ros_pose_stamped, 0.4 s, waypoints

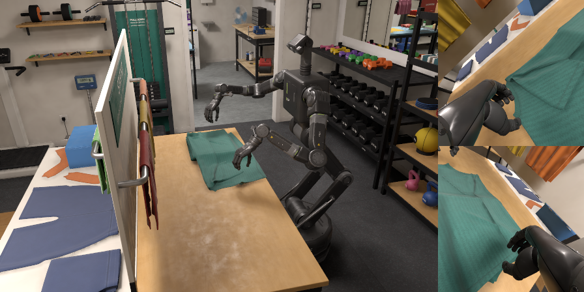R 486 -321 932, 1 11 -99, 80 60 7, 30, tips 15 25 124, 21 70 126, 4 69 126, -13 70 122, -27 72 109. L 447 279 904, 1 0 -100, -100 -3 -1, 40, tips 15 -19 125, 21 -74 125, 4 -74 125, -13 -75 122, -28 -77 109. Base. Camera 869 1871 1837, -17 -88 -44, -98 20 -3
right_pose: {position: {x: 0.4861, y: -0.3215, z: 0.9322}, orientation: {x: -0.446, y: -0.893, z: -0.051, w: 0.022}}
right_gripper: {position: 0.0296}
right_thumb: {thumb_x: 0.0146, thumb_y: 0.0249, thumb_z: 0.1240}
right_index: {index_x: 0.0207, index_y: 0.0698, index_z: 0.1256}
right_middle: {middle_x: 0.0041, middle_y: 0.0691, middle_z: 0.1256}
right_ring: {ring_x: -0.0127, ring_y: 0.0699, ring_z: 0.1217}
right_little: {little_x: -0.0274, little_y: 0.0723, little_z: 0.1094}
left_pose: {position: {x: 0.4473, y: 0.2786, z: 0.9038}, orientation: {x: -0.719, y: 0.695, z: 0.000, w: 0.004}}
left_gripper: {position: 0.0400}
left_thumb: {thumb_x: 0.0149, thumb_y: -0.0193, thumb_z: 0.1247}
left_index: {index_x: 0.0210, index_y: -0.0742, index_z: 0.1251}
left_middle: {middle_x: 0.0038, middle_y: -0.0743, middle_z: 0.1251}
left_ring: {ring_x: -0.0125, ring_y: -0.0750, ring_z: 0.1215}
left_little: {little_x: -0.0276, little_y: -0.0769, little_z: 0.1090}
base: {forward: 0.0000, left: 0.0000, turn_left: 0.000}

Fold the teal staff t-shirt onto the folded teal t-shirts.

right_pose: {position: {x: 0.3917, y: -0.3292, z: 0.8844}, orientation: {x: -0.644, y: -0.764, z: -0.014, w: 0.007}}
right_gripper: {position: 0.0300}
right_thumb: {thumb_x: 0.0149, thumb_y: 0.0240, thumb_z: 0.1242}
right_index: {index_x: 0.0207, index_y: 0.0696, index_z: 0.1256}
right_middle: {middle_x: 0.0040, middle_y: 0.0690, middle_z: 0.1257}
right_ring: {ring_x: -0.0127, ring_y: 0.0704, ring_z: 0.1217}
right_little: {little_x: -0.0272, little_y: 0.0716, little_z: 0.1094}
left_pose: {position: {x: 0.3606, y: 0.2512, z: 0.8669}, orientation: {x: -0.705, y: 0.709, z: 0.000, w: -0.001}}
left_thumb: {thumb_x: 0.0152, thumb_y: -0.0193, thumb_z: 0.1243}
left_index: {index_x: 0.0210, index_y: -0.0742, index_z: 0.1250}
left_middle: {middle_x: 0.0036, middle_y: -0.0746, middle_z: 0.1253}
left_ring: {ring_x: -0.0126, ring_y: -0.0747, ring_z: 0.1215}
left_little: {little_x: -0.0275, little_y: -0.0775, little_z: 0.1090}
base: {forward: -0.0001, left: 0.0000, turn_left: 0.000}
